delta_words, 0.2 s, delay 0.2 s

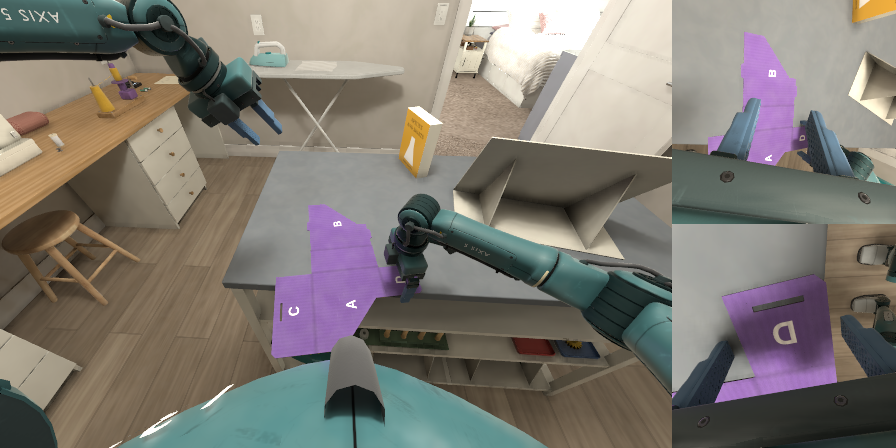R 151 526 350, -1 100 1, 11 1 -99, 102. L -137 219 474, 44 82 36, 89 -45 -5, 44. Base. Head 3 45. Camera 538, 0 70 71, 100 0 0

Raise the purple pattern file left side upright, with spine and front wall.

R down 2 near 2 tipnear 1 close 38 L right 0 B500500500 E500500
